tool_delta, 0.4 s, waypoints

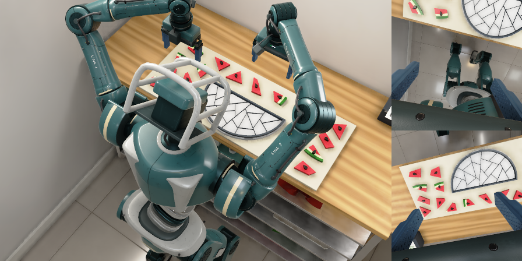R 235 1094 945, 0 100 0, -82 0 57, 110. L -42 1112 1017, 0 100 0, 82 0 -57, 110. Base. Camera 1521, 0 84 54, 100 0 0

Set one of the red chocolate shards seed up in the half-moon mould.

R501499499500500500500 L499501500500500500500 B523522488
